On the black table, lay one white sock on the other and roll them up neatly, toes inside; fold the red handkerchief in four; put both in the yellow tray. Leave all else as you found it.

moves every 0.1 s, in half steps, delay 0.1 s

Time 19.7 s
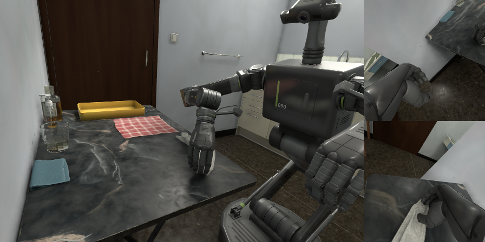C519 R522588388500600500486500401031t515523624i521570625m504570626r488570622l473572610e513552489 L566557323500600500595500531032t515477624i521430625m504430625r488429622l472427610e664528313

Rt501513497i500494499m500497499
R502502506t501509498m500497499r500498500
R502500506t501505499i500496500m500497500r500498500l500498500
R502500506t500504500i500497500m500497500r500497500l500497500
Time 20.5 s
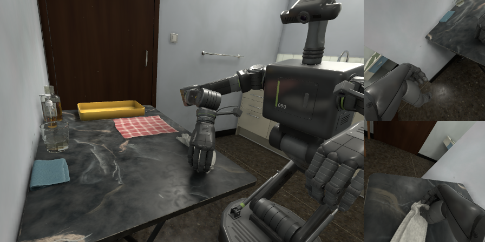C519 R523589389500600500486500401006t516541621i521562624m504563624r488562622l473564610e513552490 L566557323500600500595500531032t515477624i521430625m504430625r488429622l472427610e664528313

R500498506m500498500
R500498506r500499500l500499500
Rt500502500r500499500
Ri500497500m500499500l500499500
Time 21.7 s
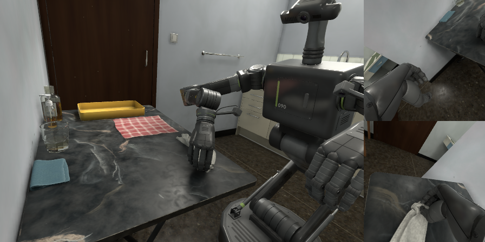C519 R523589390500600500486500401001t516544621i521560625m504559624r487557622l473559610e513552491 L566557323500600500595500531032t515477624i521430625m504430625r488429622l472427610e664528313

R504436520488500501500i499495498r500498500l500499500
R505432530478500502500t500506498i499494498m501498499l500498500
R505450538468500505500m501497499r500498500
R505470546464500504500i500493498 L501496504
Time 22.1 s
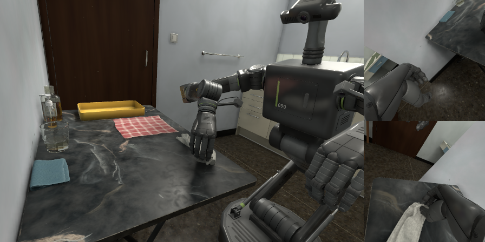C519 R523579393499600493486493401000t516544622i521560625m504558625r487555622l472558610e512549496 L566557323500600500595500531032t515477624i521430625m504430625r488429622l472427610e664528313

R506494548462500505500
R506512550462500505500
R507532546464500504500
R507548544466500504500t500506498
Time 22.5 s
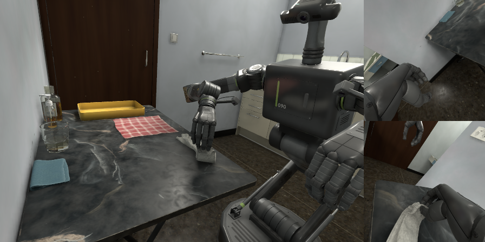C519 R524577400495595469486468406000t516544622i521559625m504557625r487554622l472556610e518554515 L567557324500600500595500531032t515477624i521430625m504430625r488429622l472427610e664528313

R506548536478500502500t500504498i499495498m500499499r500501500l500501500
R506526521494500502500t500495501i500501500m500505501r500507500l499507500
R503504510510500499500t499484502i500507500m500510501r500511500l499512500
R502494508520500496500t499481503i500510501m500512501r500508499l500513500
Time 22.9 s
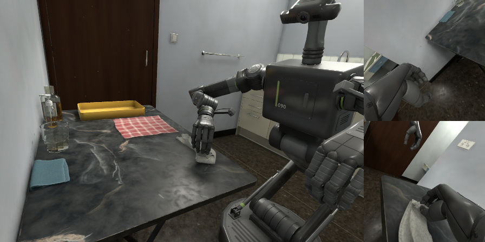C519 R525584407493589455487454412000t516543622i521559625m504558624r487556622l472558610e526558528 L567557324500600500595500531032t515477624i521430625m504430625r488429622l472427610e664528313

R502492514524500497500r500509500l500510500e477468486
R504490522526500497500r500507500l501505499
R505482526530500495500t500497500i500502500
R505470526532500495500t500497500i500502500m500502500r500504500l501503500
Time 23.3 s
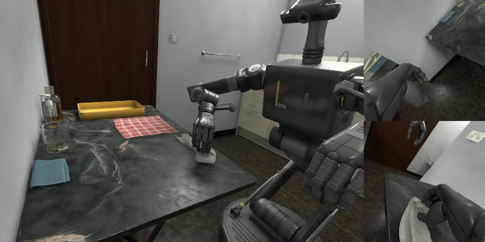C519 R525583409495595468486467406029t515525625i521569626m504569625r487567622l472571610e522553525 L566557323500600500595500531032t515477624i521430625m504430625r488429622l472427610e664528313

R503460518534500496500
R502454506536500496500l500502500
R498458486538500495500r500501500
R496468466540500493500
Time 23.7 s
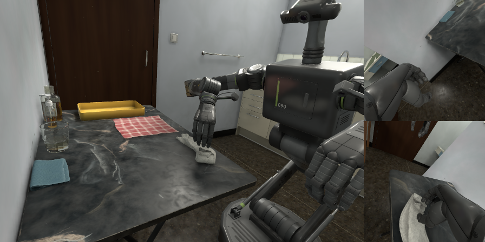C519 R526577413498599490485489402033t515523625i521571626m504571625r487571622l473574609e517546519 L566557324500600500595500531032t515477624i521430625m504430625r488429622l472427610e664528313

R494486450540500495500
R493502442540500495500
R494510452532500497500
R498506473
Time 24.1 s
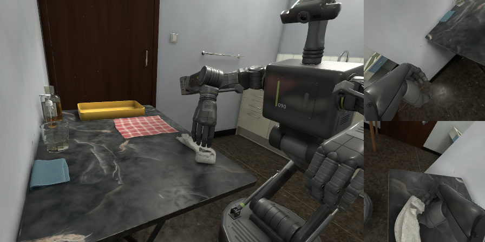C519 R525574406502599516485516402033t515522625i521571626m504571625r487572622l473574609e510541496 L566557323500600500595500531032t515477624i521430625m504430625r488429622l472427610e664528313

hold
R501498504500500500500
hold
hold
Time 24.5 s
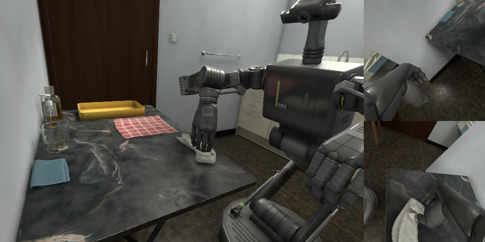C519 R525575403503597524486524404033t515522625i521571626m504571625r487572622l473574609e510540489 L567557324500600500595500531032t515477624i521430625m504430625r488429622l472427610e664528313

R505518494498502501500
R507536488498504501500
R511548486500506500500
R507542490
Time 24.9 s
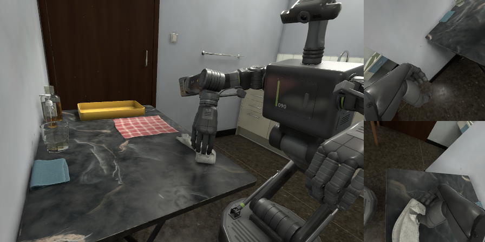C519 R525579401504597524484524404033t515522625i521571626m504571625r487572622l473574609e510542488 L567557323500600500595500531032t515477624i521430625m504430625r488429622l472427610e664528313

R505538496
R502532499500502500500t500502500i500498500r500497500l500497500
R501520502504502499500m500498500r500498500l500498500
R501508502510500497500t500504500i500496500m500497500r500497500l500497500
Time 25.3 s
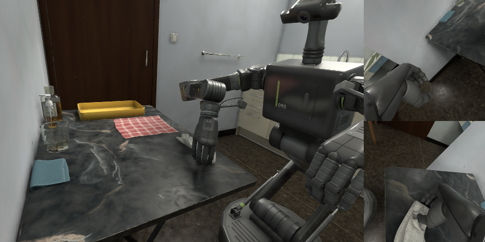C519 R526586400504597524482525405033t515522625i521571626m504571625r487572622l473574609e511546487 L567557323500600500595500531032t515477624i521430625m504430625r488429622l472427610e664528313

R501500504514500498500t501504499i500497499m500499499r500494500l500494500
R501500504514500498500t501508498i500495499m500498499r500493500l500493500
R502500506514500498500t501512497i500494498m500497499l500494500
R501500504514500498500i500495499e498486478
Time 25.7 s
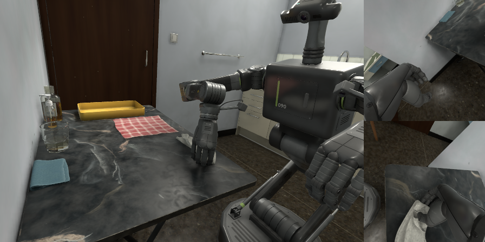C519 R526588400506595532482532407025t515527624i521566625m504569625r487565622l472567609e511545484 L567557323500600500595500531032t515477624i521430625m504430625r488429622l472427610e664528313

R501500504514500498500
R501498504514500498500t500504499i500498500m500499500r500499500l500499500
R501498504516500497500m500499500r500498500l500499500
R501500504516500497500i500498500l500498500
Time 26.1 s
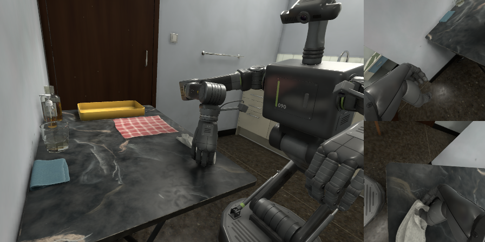C519 R526588401507591540483541410012t516536622i521561624m504565624r487563622l472564609e511543480 L567557323500600500595500531032t515477624i521430625m504430625r488429622l472427610e664528313

R501500504514500498500t500502500i500498500m500498500r500498500
R501500504513500496500t500503500i500498500l500498500
R501502504513500496500i500498500r500499500
R501502504514500498500t500503499i500497499m500499500r500498500l500498500
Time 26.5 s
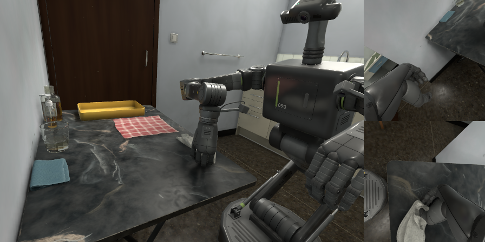C519 R527587401509587549484550415009t516538622i521560624m504563624r487560622l472562609e511542475 L567557323500600500595500531032t515477624i521430625m504430625r488429622l472427610e664528313

R502502506510500499500t500504499
Ri500496499m500499501r500498500l500498500
hold
hold
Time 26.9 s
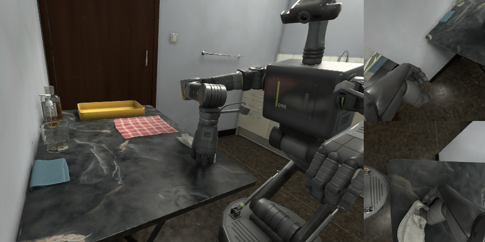C519 R527587402510583554485555418006t516538622i521559624m504561624r487558622l472560609e511541472 L567557323500600500595500531032t515477624i521430625m504430625r488429622l472427610e664528313

Rt500505499r500499500l500499500
hold
Ri500496499m499500500r500499500l500499500
Rm500499500r500498500l500499500
R500502500t501505498
R507500481496500499500
R517496458492500500500t500506498i499495499l500499500
R524492439488500501500
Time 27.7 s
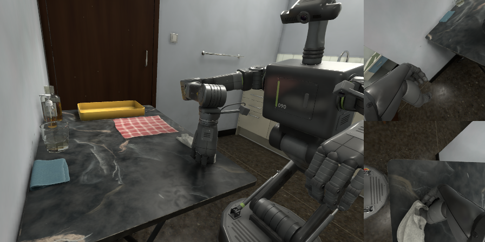C519 R527588401510583554485555418005t516538623i521558625m504558624r488556622l472558609e512541471 L566557324500600500595500531032t515477624i521430625m504430625r488429622l472427610e664528313

R525490434487500504500
R524490439484500503500m500499500
R521488444482500503500
R517484460480500504500r500499500
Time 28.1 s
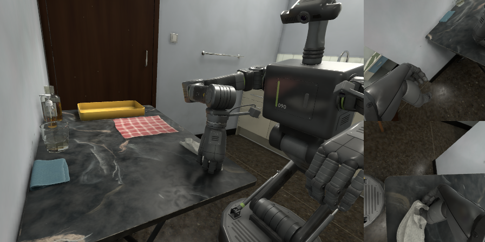C519 R531587388509588547484548414005t515539623i521558625m504560624r488556622l472557609e514541463 L567557323500600500595500531032t515477624i521430625m504430625r488429622l472427610e664528313

R512480476474500505500
R505474496468500505500e487502539
R501472512464500506500
R499470523462498507500
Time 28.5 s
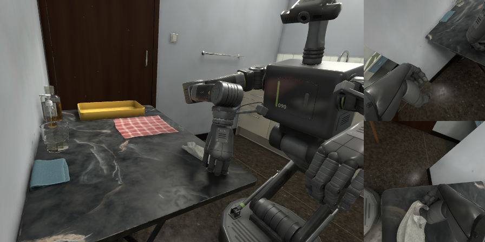C519 R534584381506594533483533407005t515539623i521558625m504560625r487555622l472557609e514542464 L567557323500600500595500531032t515477624i521430625m504430625r488429622l472427610e664528313

R501474525460498507500
R501476525460498505500
R503478526460496505500
R502480529462496505500
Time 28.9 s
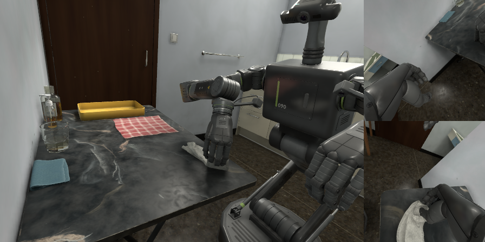C519 R533579385501600507483507402005t515539622i521558625m504560625r487555622l472557609e511545478 L566557324500600500595500531032t515477624i521430625m504430625r488429622l472427610e664528313

R503482530462496505500
R502490535462496505500
R501498539460496505500
R501510546462494505500
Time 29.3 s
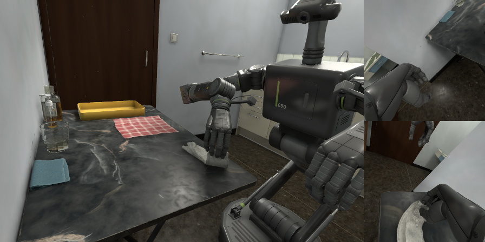C519 R534576389497598481486481403005t515539622i521558625m504560625r487555622l472557609e513551494 L567557323500600500595500531032t515477624i521430625m504430625r488429622l472427610e664528313

R501520548462494505500l500499500
R501536548464492504500
R501548548463494502500
R502538535475496501500t500501500i500498499m500501500r500503500l500503501
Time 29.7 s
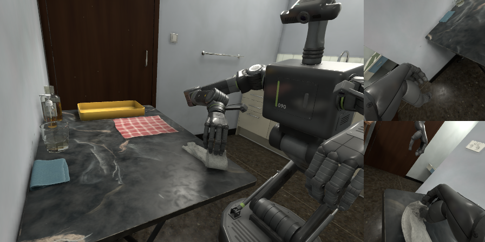C519 R534579396495590457491457410004t515539622i521558625m504560625r488555622l472557609e520558515 L567557324500600500595500531032t515477624i521430625m504430625r488429622l472427610e664528313

R504516520488498501500t500492501i500505500m500506500r500509500l500509501
R502498506t500485502i500511500m500510500r500510500l500514500
R501496504t500484501i500512500r500509499
R502496506t500490501i500508500r500509500l501508499
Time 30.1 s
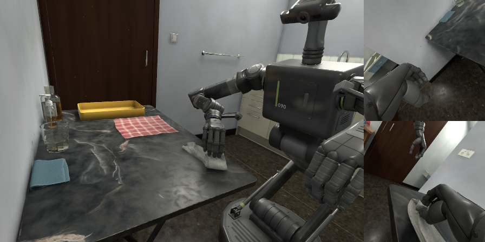C519 R534584401495585447493447416015t515533623i521563625m504565625r487562622l472564610e526561524 L566557324500600500595500531032t515477624i521430625m504430625r488429622l472427610e664528313

R502494508t500498500i500501500m500500501r500504500l500502500
R501488510504500499500t500497500i500502500m500503500r500506500l500504500
R500480513508500500500r500504500
R500468515518500499500m500503500
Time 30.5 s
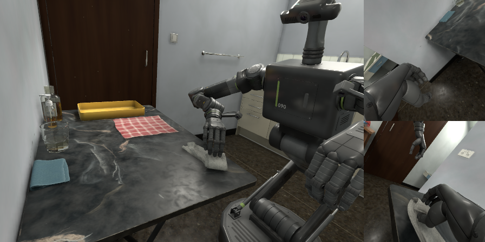C519 R534583402495585448493448415030t515524624i521570625m504570625r487569621l472572609e526560525 L566557324500600500595500531032t515477624i521430625m504430625r488429622l472427610e664528313

R503458516526500497500t500498500i500502500m500502500r500502500l500502500e465444481
R504456505532500497500t500498500i500502500r500502500l500502500e457440459
R502462493537502498500
R500470479539502497500
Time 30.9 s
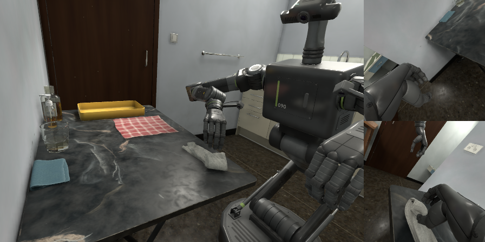C519 R534576404497592461492461408037t515521624i521573625m504573625r487573621l472575609e520551522 L566557324500600500595500531032t515477624i521430625m504430625r488429622l472427610e664528313

R498474473539502497500
R499482469539502497500
R501488468539502497500
R501498468540502495500
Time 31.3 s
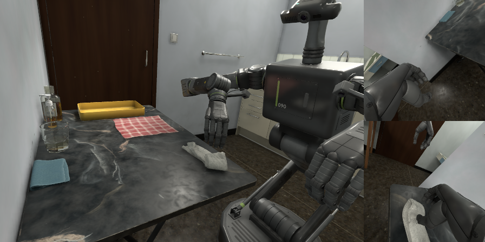C519 R534572400498599486490486401038t515520624i521574625m504573625r487574621l472576609e512544504 L566557323500600500595500531032t515477624i521430625m504430625r488429622l472427610e664528313

R499504469540502495500
R499512469539502497500
R499512469537502498500
R500508479527502498500
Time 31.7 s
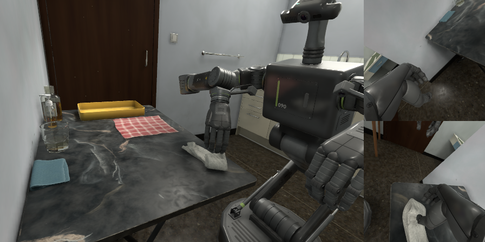C519 R534573395502599513489513401038t515520624i521574625m504573625r487574621l472576609e509538486 L567557323500600500595500531032t515477624i521430625m504430625r488429622l472427610e664528313

hold
hold
hold
hold
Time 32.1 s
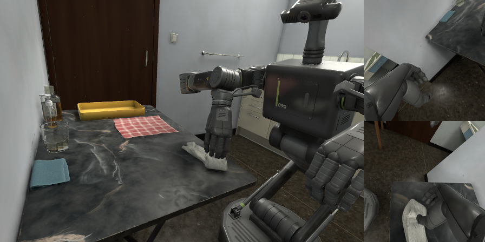C519 R534574393503597525488525404038t515520624i521574625m504573625r487574621l472576609e510536478 L567557323500600500595500531032t515477624i521430625m504430625r488429622l472427610e664528313

R501518498
R502540493
R502550493
R500546494
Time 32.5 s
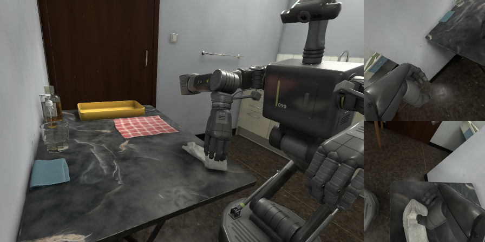C519 R534578392503597524488525404038t515520624i521574625m504573625r487574621l472576609e510538477 L567557323500600500595500531032t515477624i521430625m504430625r488429622l472427610e664528313

R501540498
R502534499t500502500i500498500m500498500r500498500l500498500e502512499
R501520502504498499500t500503500i500499500m500499500r500494500l500495500
R501506502508498498500t501508499i500497500m500499500
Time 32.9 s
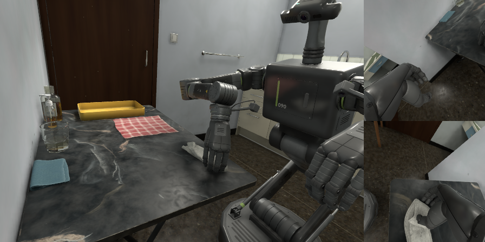C519 R534586391503597524488525404038t515520624i521573625m504573625r487574621l472576609e511542477 L567557323500600500595500531032t515477624i521430625m504430625r488429622l472427610e664528313

R501500504510500499500t500503500i500497500m500497500r500498500l500498500
R501500504510500499500t500502500i500499500m500499500r500498500l500497500
R500500506512500499500t500505500i500497500m500498500r500498500
R500500506512500499500t501510498i500496499m500497499r500496500l500497500
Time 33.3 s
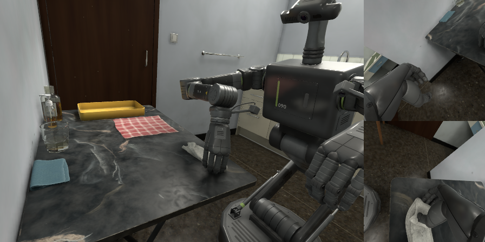C519 R534587391504595530489530405031t515524624i521570625m504570625r487569621l472571609e511541475 L567557323500600500595500531032t515477624i521430625m504430625r488429622l472427610e664528313

R502502506512500499500i500495499l500497500
R501500504510500499500t500508498i500496499m500496499r500497500l500497500
R501500504510500499500i500497500
R501500504512500499500r500498500
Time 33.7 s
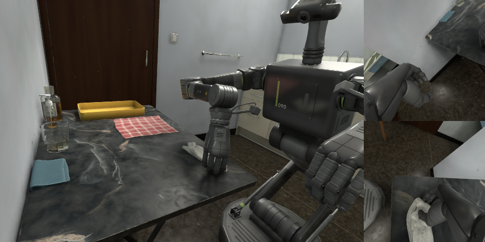C519 R534588392505593537489538408019t516532622i521565624m504567624r487566621l472567609e511540472 L567557323500600500595500531032t515477624i521430625m504430625r488429622l472427610e664528313

R501500504512500499500t500503499i500498500m500498500r500498500l501498500
R501500504512500499500t500504500i500498500r500498500
R501500504510500499500m500498501r500498500l500498500
R501500504512500499500i500498500l500498500
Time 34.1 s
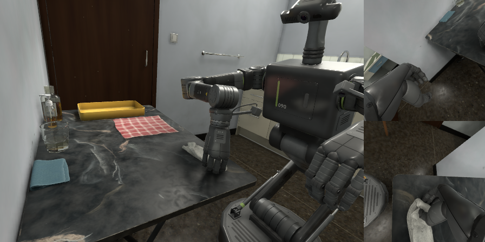C519 R534588392506589545490545411014t516535622i521563624m504565624r487563621l473565609e512539468 L567557323500600500595500531032t515477624i521430625m504430625r488429622l472427610e664528313

R500500506512500499500t500504499i500497500m500498501r500498500l500497500
R500502506510500499500t500504499i500496500m500498500r500497500
R501502504506500500500t500505499m500498500l500498500
R501502504i500497499m500498500r500497500l500498500
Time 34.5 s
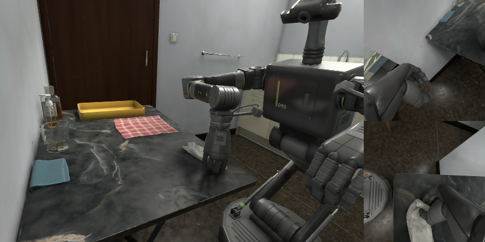C519 R534587393506586551490551415009t516537622i521561624m504562624r487561621l473562609e513538465 L567557323500600500595500531032t515477624i521430625m504430625r488429622l472427610e664528313

Rt500505499i500497499l500498500
Ri500497499m500498500r500498500l500498500
Rl500498500
Rt500505499i500497500r500498500
hold
R500494506492500500500t500506498i500496499m500498500l500499500
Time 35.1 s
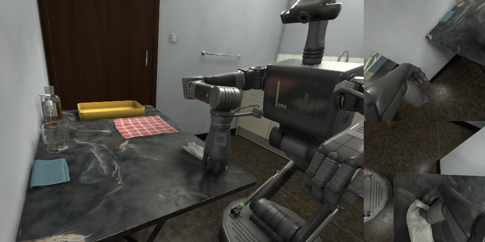C519 R534588393506585552490552415007t516538623i521560625m504560624r487557621l472559609e513538464 L567557323500600500595500531032t515477624i521430625m504430625r488429622l472427610e664528313

R500482508478498502500t500507498i500495499r500499500l500499500
R499470511466498504500r500499500
R499464511459498504500m500498499l500499500
R500466513459496504500m500497499r500498500l500498500
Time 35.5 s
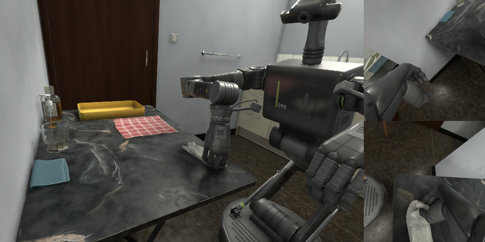C519 R534584394504592539490539408005t515539623i521559625m504559625r487556622l472558609e511538471 L566557323500600500595500531032t515477624i521430625m504430625r488429622l472427610e664528313

R498470515459494504500t501507498i499495498
R499472517459490504500
R496474522461486501500
R496476522461484501500
